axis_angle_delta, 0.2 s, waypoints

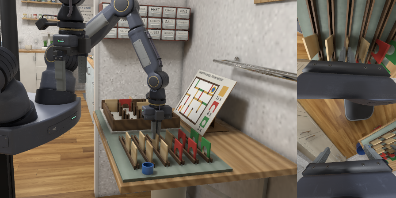R 321 -230 1124, 0 0 -100, 0 100 0, 110. L 476 170 855, 0 0 -100, 88 47 0, 5. Base. Camera 676 -943 1265, -20 95 -22, 98 22 4

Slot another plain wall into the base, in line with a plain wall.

right position: 0.0 0.0 0.0
left position: 0.0 0.1 1.5; rotation: 0.01 0.06 1.00 0.5; gripper: 0.0
base: 0.0 0.0 0.0
